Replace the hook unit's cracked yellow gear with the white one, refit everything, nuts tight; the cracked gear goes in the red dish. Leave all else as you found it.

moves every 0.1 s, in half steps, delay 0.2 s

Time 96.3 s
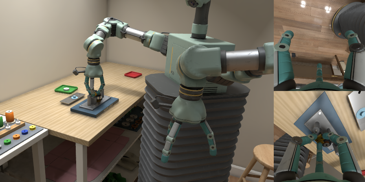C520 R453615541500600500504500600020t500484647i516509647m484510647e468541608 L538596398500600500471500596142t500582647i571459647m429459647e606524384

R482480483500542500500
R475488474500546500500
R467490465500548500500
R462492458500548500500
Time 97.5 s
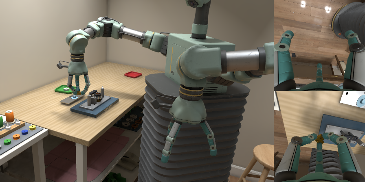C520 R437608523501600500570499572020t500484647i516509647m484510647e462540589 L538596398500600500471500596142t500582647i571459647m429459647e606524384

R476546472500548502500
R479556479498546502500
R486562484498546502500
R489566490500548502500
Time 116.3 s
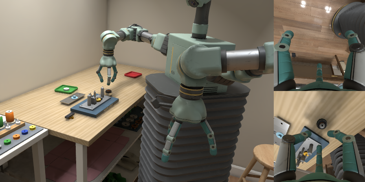C520 R465613585500600500596500472051t500466647i529517647m470517647e500552646 L538595398500600500471500596142t500582647i571459647m429459647e606524384

R479478370500508500500
R478486375498508500500
R482496398498508500500
R488506430498508500500
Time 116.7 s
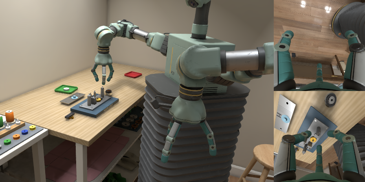C520 R461606564500600500595500468051t500466647i529517647m470517647e482545631 L538596398500600500471500596142t500582647i571459647m429459647e606524384

R496522461498508500500
R498540486500508502500
R500544498500508502500
R502530502
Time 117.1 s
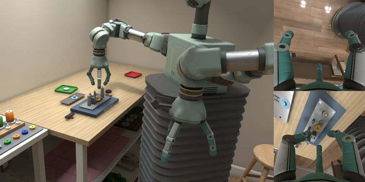C520 R459607549501600500593499463051t500466647i529517647m470517647e473545618 L538596398500600500471500596142t500582647i571459647m429459647e606524384

hold
R502502502
hold
hold
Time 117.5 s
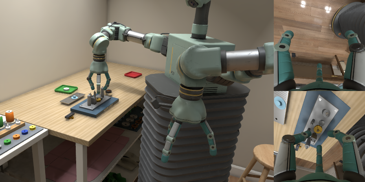C520 R459613549500600500592500460051t500466647i529517647m470517647e472548617 L538596398500600500471500596142t500582647i571459647m429459647e606524384

hold
hold
hold
R501498504
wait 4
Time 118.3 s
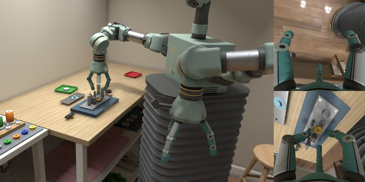C520 R459613549500600500592500460051t500466647i529517647m470517647e472548618 L538596398500600500471500596142t500582647i571459647m429459647e606524384

R502518500
R504538501500502500500
R504558501500504500500
R502562500e495530495
R502554502498504500500
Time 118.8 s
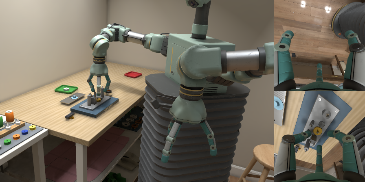C520 R459617549500600500591500459051t500466647i529517647m470517647e472550618 L538596398500600500471500596142t500582647i571459647m429459647e606524384

R502542502500504500500t500505500i496498500m505497500
R500522502500502500500t500513500i489494500m512494500
R500510502500498500500t500513500i489494500m512494500
R500502502500494500500t500500499i489494499m512493499
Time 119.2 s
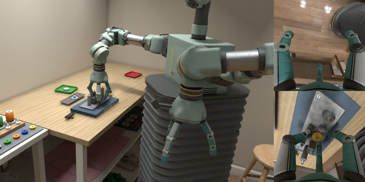C520 R459626549500600500590500457047t500469647i528516647m472516647e471555617 L538596398500600500471500596142t500582647i571459647m429459647e606524384

R502500502i489493499m512493499
R502498502500496500500t500506498i498499499m502498499
Rt500512498i496498498m505498497
Rt500513497i495498496m506498495
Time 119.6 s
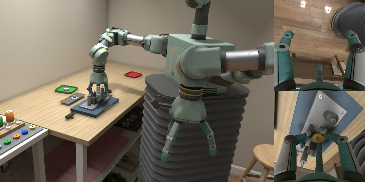C520 R458627549500600500591500459030t500470647i518509647m483509648e471555617 L538596398500600500471500596142t500582647i571459647m429459647e606524385

Rm507496496
R504498501t500509497i494495496
R504498501m506494497
R504492501
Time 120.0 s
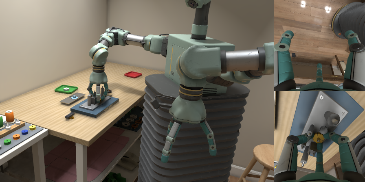C520 R458627549500600500592500460028t500475647i518511646m483511647e471555617 L538596398500600500471500596142t500582647i571459647m429459647e606524384

R502480500
R502466500
R502460500
R502450502
